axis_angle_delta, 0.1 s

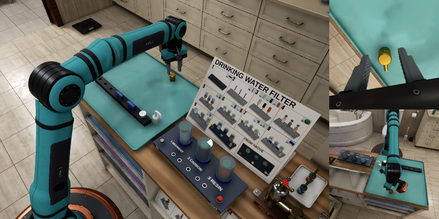R 848 -80 90, -1 0 -100, -85 53 0, 46. Camera 48 -571 844, 55 38 -74, 54 -84 -3

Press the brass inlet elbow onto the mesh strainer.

position: 2.2 2.2 -2.1; rotation: 0.08 -0.05 1.00 4.8
